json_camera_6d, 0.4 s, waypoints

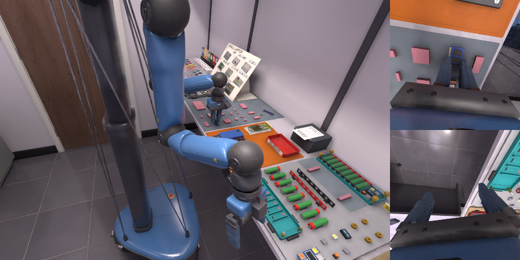R 139 261 522, 13 90 41, 78 -35 52, 94. L 110 -54 1063, -3 81 59, -96 15 -25, 20. Base. Camera 602, 3 -81 -59
{"right": {"position": [0.139, 0.261, 0.522], "rotation": [-0.616, -0.251, 0.747, 0.777, -0.351, 0.522], "gripper": 0.094}, "left": {"position": [0.110, -0.054, 1.063], "rotation": [0.290, 0.566, -0.772, -0.957, 0.150, -0.249], "gripper": 0.020}, "base": [0.000, 0.000, 0.000]}

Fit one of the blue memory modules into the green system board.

{"right": {"position": [0.139, 0.261, 0.522], "rotation": [-0.616, -0.252, 0.747, 0.777, -0.351, 0.522], "gripper": 0.094}, "left": {"position": [0.110, -0.053, 1.064], "rotation": [0.290, 0.566, -0.772, -0.957, 0.150, -0.249], "gripper": 0.013}, "base": [0.000, 0.000, 0.000]}
